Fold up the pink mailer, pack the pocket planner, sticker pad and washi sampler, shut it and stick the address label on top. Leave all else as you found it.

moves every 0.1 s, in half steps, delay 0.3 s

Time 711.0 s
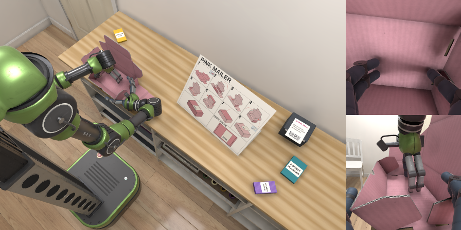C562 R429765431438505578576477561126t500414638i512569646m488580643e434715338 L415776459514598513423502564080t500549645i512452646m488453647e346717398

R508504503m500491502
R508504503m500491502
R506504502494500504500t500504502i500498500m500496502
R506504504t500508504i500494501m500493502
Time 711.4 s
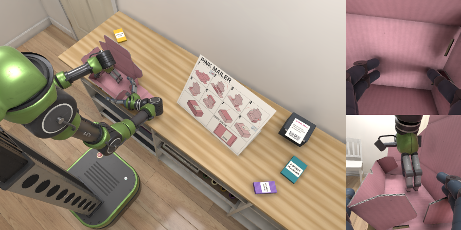C562 R431764432438505578576477561126t500411637i512563647m488571645e435715339 L415776459514598513423502564080t500549645i512452646m488453647e346717398

R506502504t500512506i500491502m500490503
R506502506t500511506i500491502m500489503
R506504506496500506500t500509504i500493501m500490502
R506504506t500515507i500487499m500484500
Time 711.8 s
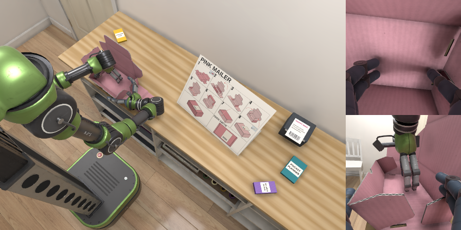C562 R432764432438505578576478562126t500417640i512558647m488566647e435715340 L415776459514598513423502564080t500549645i512452646m488453647e347717398

R504506504m500485500
R502510504t500511505i500491499m500486500
R500512502t500506502m500490500
Rt500502500i500499500m500493500
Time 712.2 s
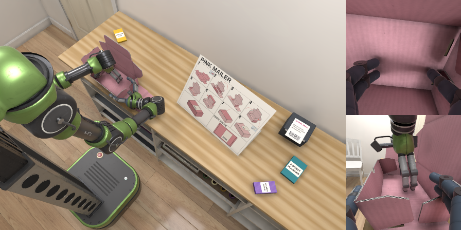C562 R433764433438505578576479562102t500432647i512545647m488556647e436714341 L415776459514598513423502564080t500549645i512452646m488453647e346717398

R498514500t500499499i500501500
Rt500498498m500495500
Rt500497498i500502499m500496500
hold
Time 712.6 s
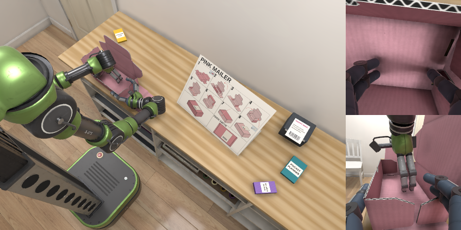C562 R433764433438505578576478561095t500435648i512542647m488553647e436714341 L415776459514598513423502564080t500549645i512452646m488453647e347717398

hold
Rt500499500i500501500
hold
R500512502
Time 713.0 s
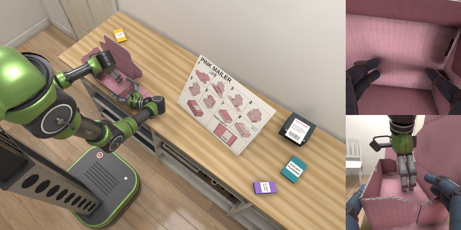C562 R433764433438505578576478561100t500432646i512543646m488554646e436714341 L415776459514598513423502564080t500549645i512452646m488453647e347717398

R504512504i500501500
R505512508m500496500
R507512510
R507512510
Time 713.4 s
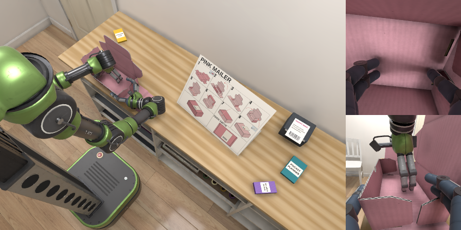C562 R433764433438505578576477561101t500430646i512544646m488554646e436714341 L415776459514598513423502564080t500549645i512452646m488453647e347717398

hold
hold
hold
hold
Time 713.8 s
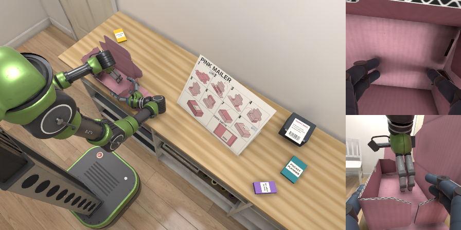C562 R434764434438505578576477561100t500430646i512544646m488550646e437714342 L415776459514598513423502564080t500549645i512452646m488453647e347717398

R500514502t500502500i500504501m500503501
Rt500505500i500511501m500508501
Rt500507500i500515500m500511500
Rt500506499i500512499m500511499
Rt500506499i500507499m500510498
